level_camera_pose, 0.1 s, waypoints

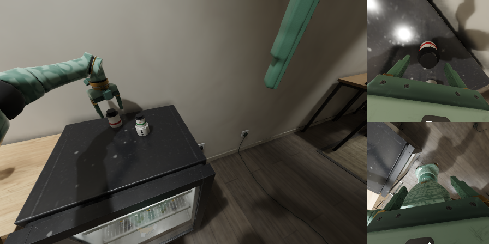R 154 46 120, 0 100 0, 95 0 -30, 110. L -348 346 522, 2 100 -1, 64 -1 77, 86. Base. Camera 1315, 0 62 78, 100 0 0
R539511280500600500595500470110 L413587380502600499564499577086 B500500500

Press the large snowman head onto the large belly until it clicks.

R538511280500600500595500470110 L411595382501600500565499576086
